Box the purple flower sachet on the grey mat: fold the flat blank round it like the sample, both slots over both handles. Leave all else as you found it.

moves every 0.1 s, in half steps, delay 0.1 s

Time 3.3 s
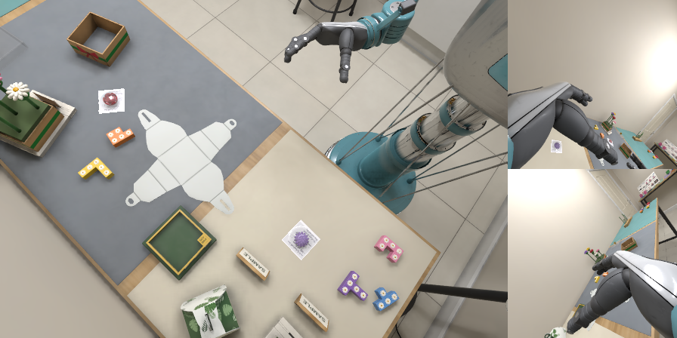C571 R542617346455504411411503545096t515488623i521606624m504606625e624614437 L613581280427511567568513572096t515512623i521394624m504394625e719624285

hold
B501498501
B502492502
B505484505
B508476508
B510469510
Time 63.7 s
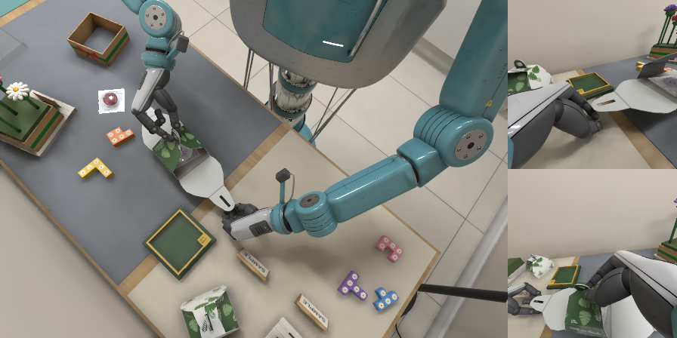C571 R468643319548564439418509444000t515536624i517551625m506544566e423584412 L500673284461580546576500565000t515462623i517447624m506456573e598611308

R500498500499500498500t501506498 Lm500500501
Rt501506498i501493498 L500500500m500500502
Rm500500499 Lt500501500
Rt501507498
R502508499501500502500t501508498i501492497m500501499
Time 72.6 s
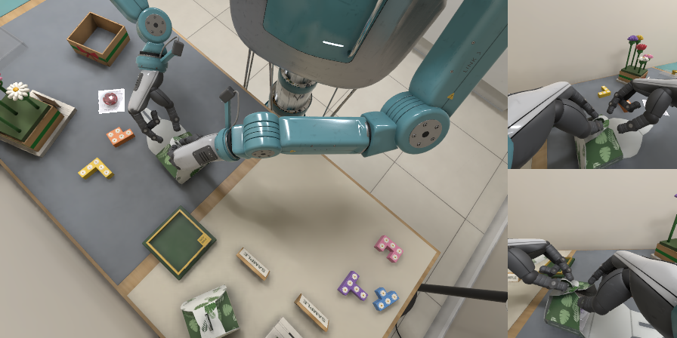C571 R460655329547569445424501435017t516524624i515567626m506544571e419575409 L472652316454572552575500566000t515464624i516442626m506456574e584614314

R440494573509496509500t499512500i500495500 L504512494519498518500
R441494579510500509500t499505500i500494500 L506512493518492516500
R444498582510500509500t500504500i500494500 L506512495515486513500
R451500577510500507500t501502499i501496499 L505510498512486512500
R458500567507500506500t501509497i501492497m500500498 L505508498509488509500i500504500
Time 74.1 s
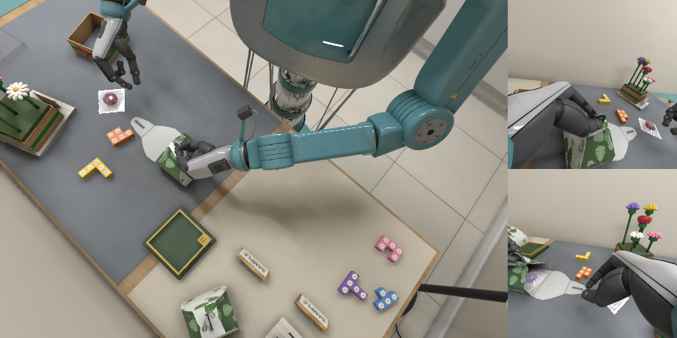C571 R440654357540579454425500434000t515536624i516557625m506544574e422560435 L473652315436552557567501574000t515462624i517448625m506456568e591618318

R511498486 L514466496508500508500m500500497
R510500489 L520472496505500506500
R507504490 L524480496503500503500
R506524493 L521484497503500503500m500499498
R505548496 L516488497
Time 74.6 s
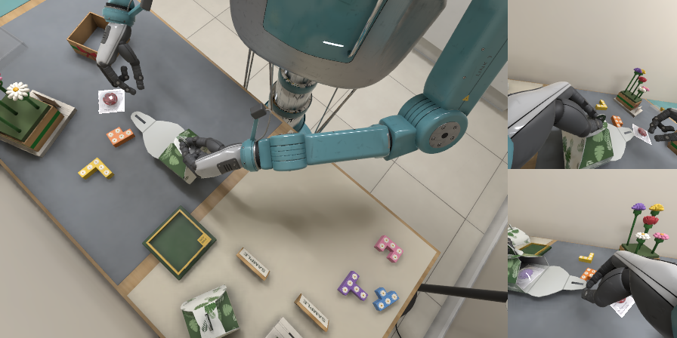C571 R443656354540579454425500434000t515536624i516557625m506544575e421563431 L478645314434546559567500574000t515462624i517448625m506456565e597618317

R503564497
R505568496
R511556486 L500500500
R521540478
R525520472
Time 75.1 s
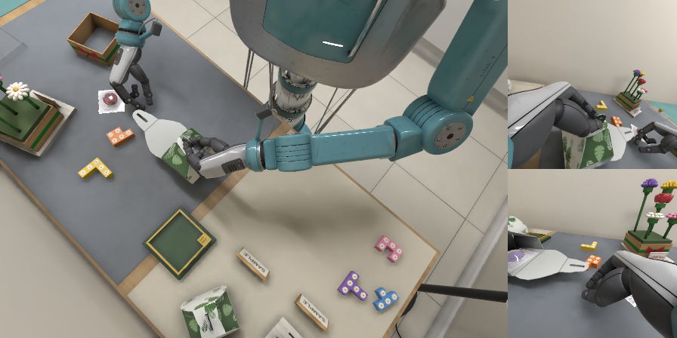C571 R445671351540579454425500434000t515536624i516557625m506544575e420574419 L479644314434546559567500574000t515462624i517448625m506455564e598618316

R524508474 L500502500
R514500483 L500514500499500498500
R506498493 L500524500496500495500
L498528501493500494500
R500498500 L499526503495500494500
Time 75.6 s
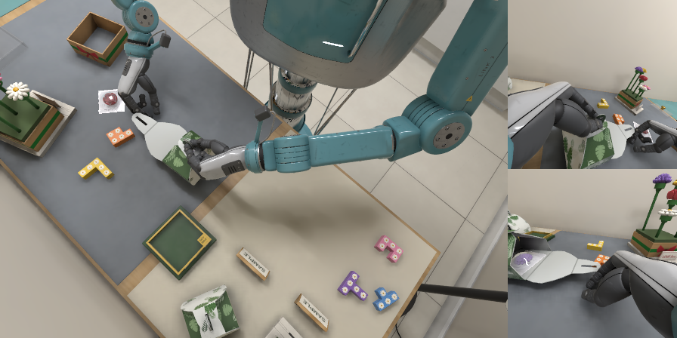C571 R449672347540579454425500434000t515536624i516557625m506544575e421577416 L479648314435549558567501574000t515462624i517448625m506455564e597618317

L500524500496500495500
R500498500 L500522500496500495500
R500498500 L500518500496500495500
L500516500
L500510500499500498500
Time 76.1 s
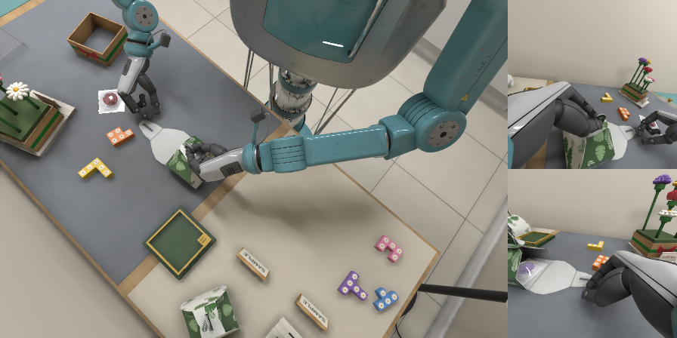C571 R449671347540579454425500434000t515536624i516557625m506544575e420576416 L479654314437554557567500574000t515462624i517448625m506455564e596619318

L500504500499500498500t502494498i500505498
hold
hold
R489500516 Lt502492498i501506498
R479500531501498502500 L500498500t502494498i501505498m500500499
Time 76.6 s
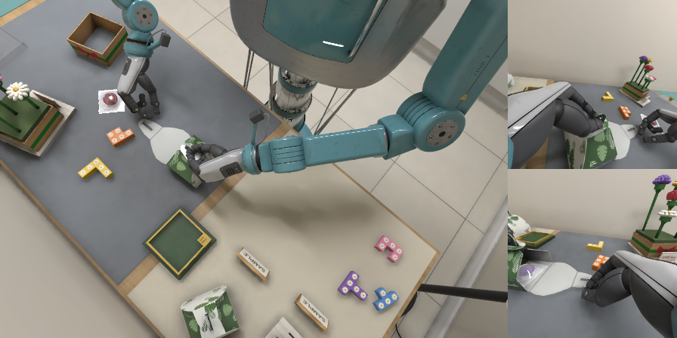C571 R448671348540579454425500434000t515536624i516557625m506544575e420576417 L479654314438554556567500574000t516462624i517449625m506455564e596619318

R476500535 L500488500501502502500t502492498i501506498
R482500528 L500478500504504505500t502494498i501505498e505486476
R489500514 L499472498505508506500
L498470496507512506500t501494498
R500500500 L498474495507516506500
